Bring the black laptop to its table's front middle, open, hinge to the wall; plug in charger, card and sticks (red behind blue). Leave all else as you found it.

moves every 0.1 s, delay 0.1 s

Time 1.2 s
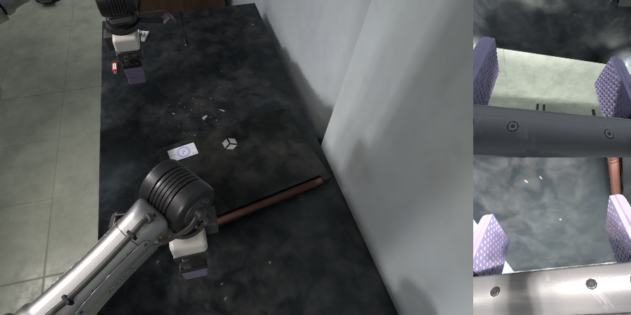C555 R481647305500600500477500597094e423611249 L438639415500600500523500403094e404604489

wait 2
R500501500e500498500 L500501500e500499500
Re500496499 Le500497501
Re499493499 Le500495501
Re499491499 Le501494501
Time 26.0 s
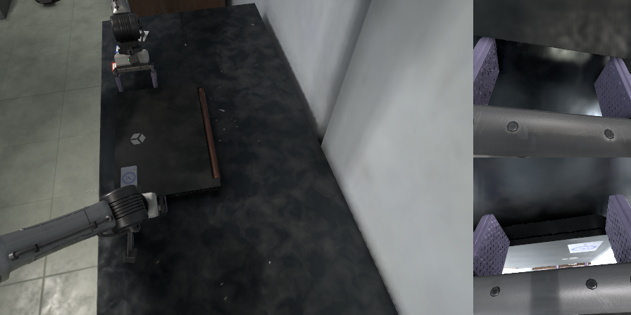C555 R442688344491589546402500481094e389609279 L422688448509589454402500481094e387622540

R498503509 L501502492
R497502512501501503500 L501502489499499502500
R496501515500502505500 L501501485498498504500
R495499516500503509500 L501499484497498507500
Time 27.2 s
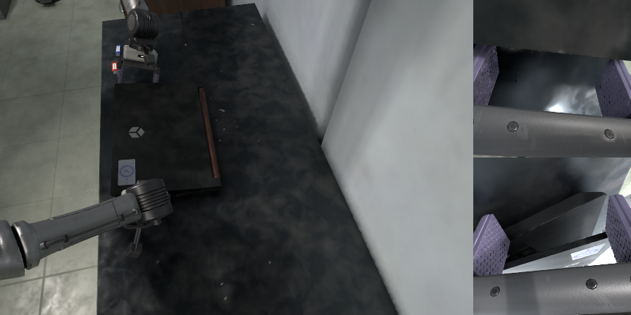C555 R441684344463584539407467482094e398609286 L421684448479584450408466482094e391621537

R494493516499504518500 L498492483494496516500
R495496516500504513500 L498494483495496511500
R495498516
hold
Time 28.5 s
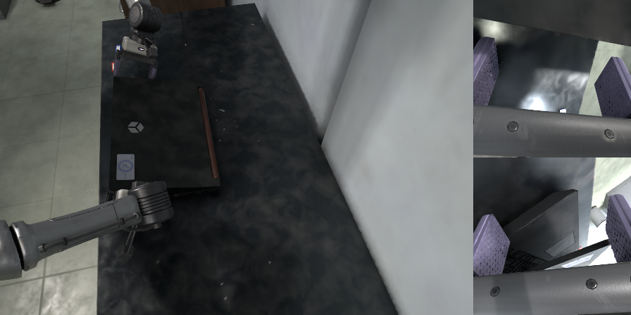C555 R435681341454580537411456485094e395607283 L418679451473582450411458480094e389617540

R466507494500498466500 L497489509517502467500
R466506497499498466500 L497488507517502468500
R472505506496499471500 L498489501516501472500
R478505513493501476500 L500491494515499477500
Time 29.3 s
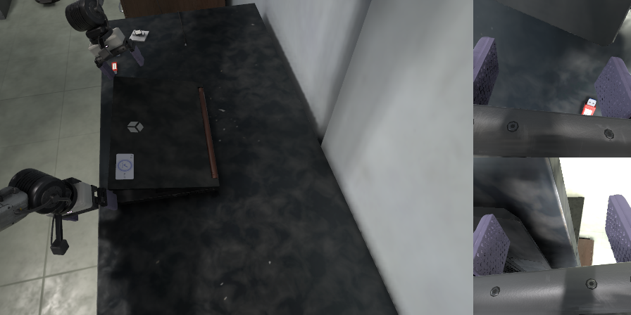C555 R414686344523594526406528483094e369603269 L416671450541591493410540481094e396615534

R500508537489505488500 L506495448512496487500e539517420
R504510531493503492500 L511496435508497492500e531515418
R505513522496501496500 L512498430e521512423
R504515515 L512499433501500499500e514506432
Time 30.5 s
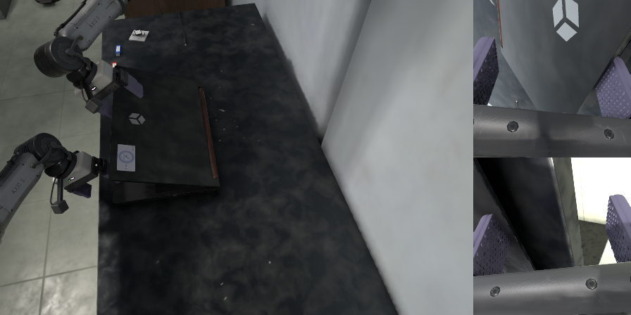C555 R413692362547588509414548484094e386623283 L431653402553584511417554485094e420612478

L547455511498499503500
L551458512498500503500
L554463513499499502500
L556468514499499501500
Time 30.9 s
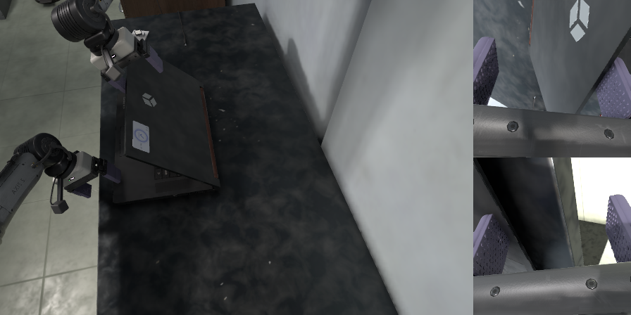C555 R413692362548588509414548484094e386623283 L444637404546588509413547484094e422600482

L558472515
L560477516
L561482516
L562487517501499497500
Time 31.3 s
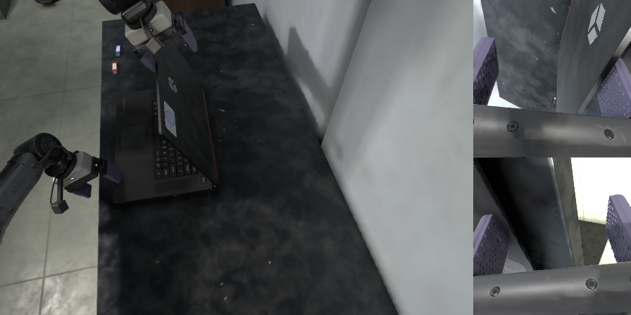C555 R413692362547588509414548484094e386623283 L468624408542590508411543483094e423593482

L563492517501499496500
L563499517
L562505517
L557509516501500497500
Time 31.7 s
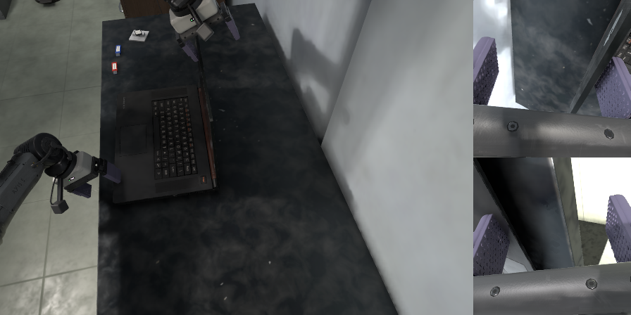C555 R413692362547588509414548484094e386623283 L491620412543590508412544483094e423589474

L546510514501500496500
R499513503 L532509512
R499507503 L516506509
R499500503 L504504506
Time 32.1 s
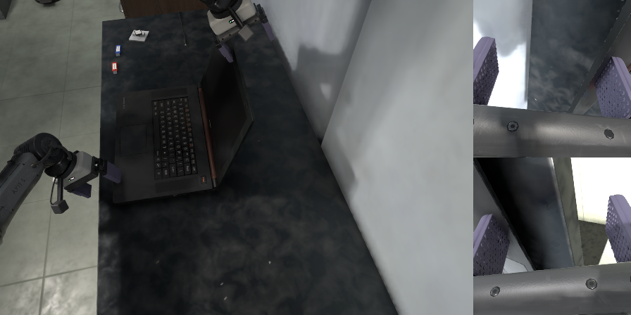C555 R413692362547588509414548484094e386623283 L508624416544589508412545483094e422589461

R500492503 L495505504
R500487502 L492506502
R500490499 L494504500
hold
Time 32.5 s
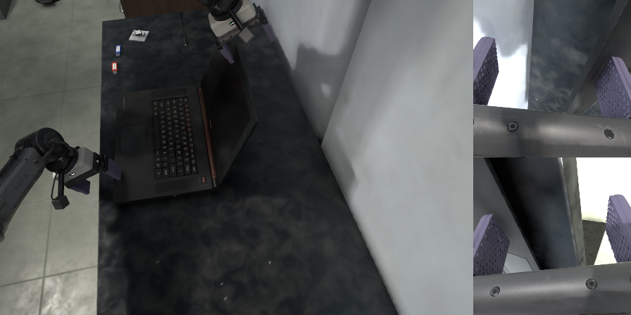C555 R413689364542590509412543483094e387621282 L508626418546589509413546483094e422591464

hold
hold
hold
hold
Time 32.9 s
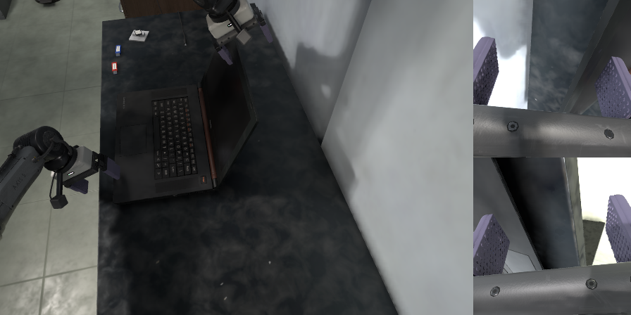C555 R413688363541591509411542482094e387620282 L507626417546588509413547483094e422591464

hold
R500501499
hold
hold
hold
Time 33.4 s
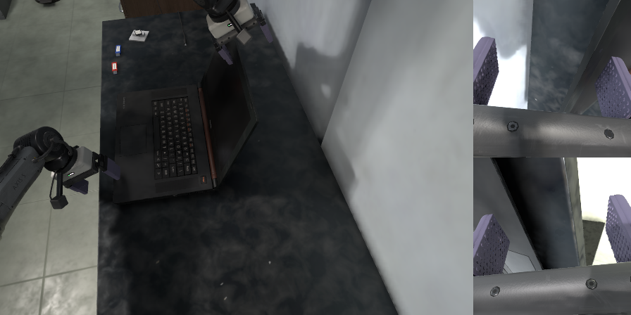C555 R413688363541591509411542482094e387620282 L507626417546588509413547483094e423591464

R500497490500501500500 L493499508500500500460
R502494477500502502500 L484496519500500500460
R511492465498502508500 L473495534500499501460
R521491458497501515500 L464497543500500502460e496503569
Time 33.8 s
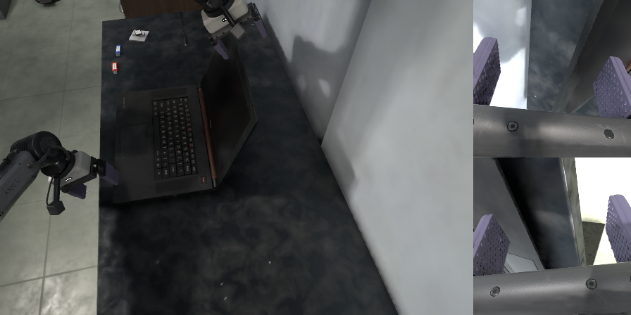C555 R413687359541591508410541484094e384617279 L504625420546588509413547483091e423592472

R530490457497500520500 L460505549500500503460
R535490460497500521500 L459514550499500505460
R543494474497500517500e519487507 L459523550499500508466
R551499489498500512500 L460527550499500509500
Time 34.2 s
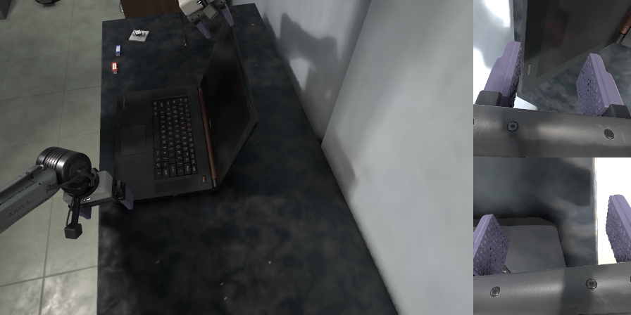C555 R426683340514599503403514483094e381606274 L486628441542590508411543483050e419595499

R556504501499500508500 L461529550499499509500
R557506507499500505500 L461529550498499509500
R556506508499500504500 L463530550498500509500
R554507509499500503500 L467532552498500509500
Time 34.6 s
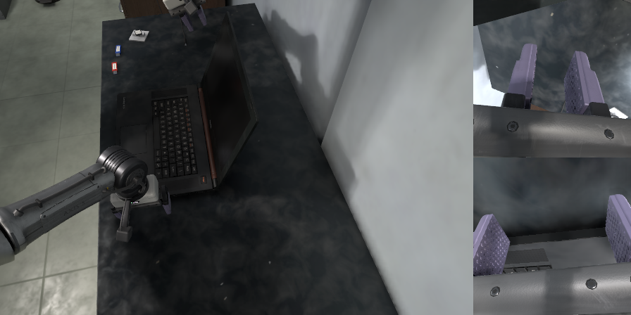C555 R449684340503600501402503482094e394606283 L470639461531595506407532481030e409602521

R542511512499500502500 L474533554499500509500
R526515516499500501500e524508526 L479533555499500509500e467508536
R510513516 L482535554498500509500e469506531
R502506513 L483535555498499509500
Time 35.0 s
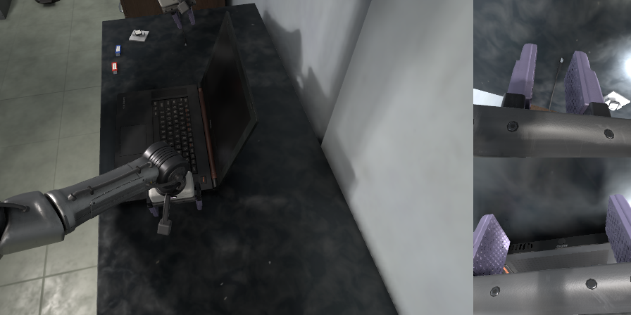C555 R464689346500600500402500482094e407610295 L460652483520598504404520481030e396607538

R499502507 L485535555499500508500
L486535555499500508500
L487534554499500508500
L487531551499499508500
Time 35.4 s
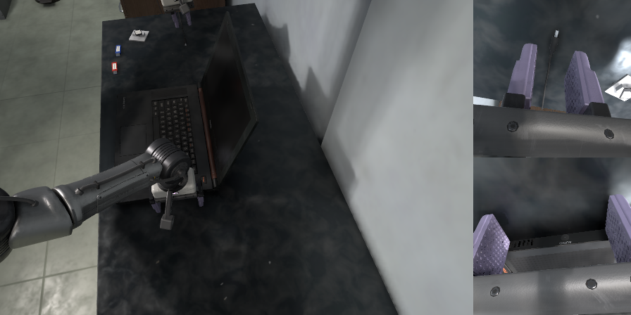C555 R464690348500600500402500482094e409611297 L454665502509600502402509481030e383610548

L489524541499500506500
L492517528499500504500
L497508514
hold
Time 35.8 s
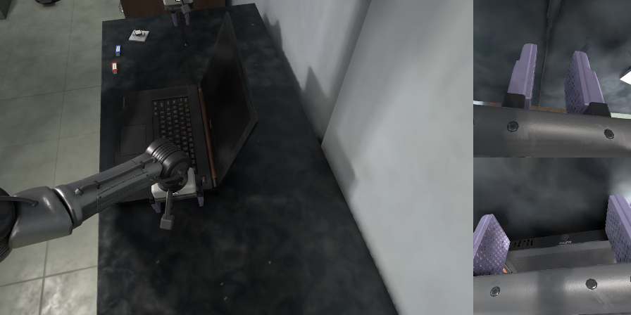C555 R464690348500600500402500482094e409611297 L450676520500600500402500480030e376612552

hold
L500500500
L500502500
L501509497
L502518493500501500500
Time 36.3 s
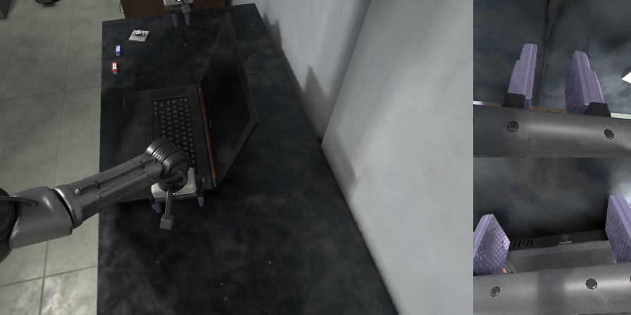C555 R464690348500600500402500482094e409611297 L450676520500600500402500480030e376613552

L503528489e510510490
L504533488500501500500
L503528492
L501520496
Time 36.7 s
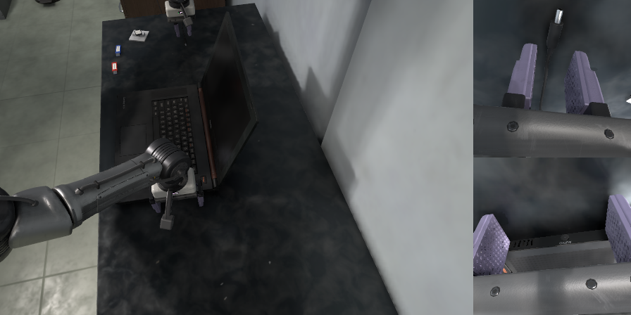C555 R464690348500600500402500482094e409611297 L451686516500600500402500481030e380617548

L500509500
hold
L499500501
hold
hold
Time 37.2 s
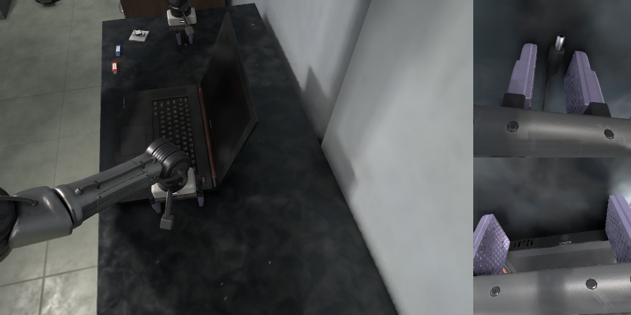C555 R464690348500600500402500482094e409611297 L451692515500600500402500481030e380619546

hold
L500500501501500500470
hold
hold
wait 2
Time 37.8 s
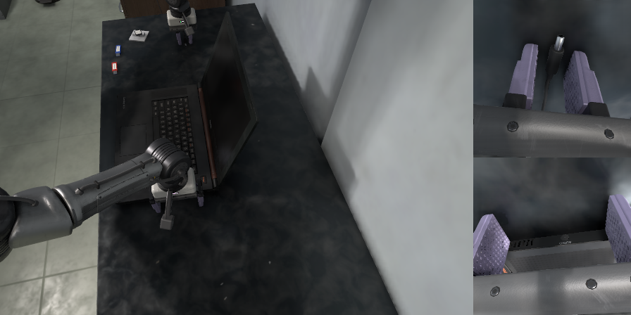C555 R464690348500600500402500482094e409611297 L451692515500600501402500481028e380619546

hold
hold
hold
L500494499
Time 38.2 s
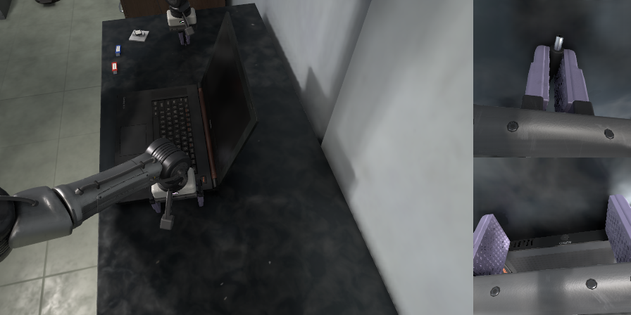C555 R464690348500600500402500482094e409611297 L451692515500600501402500481010e381619546

L500484497
L502482483
L505489461500501500500
L507497442
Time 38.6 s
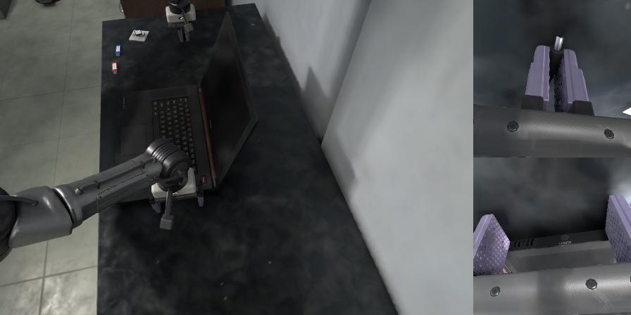C555 R464690348500600500402500482094e409611297 L452687511500600501402500481010e381618547

L508500435
L507501435e530508468
L507501435499501500500
L507504440
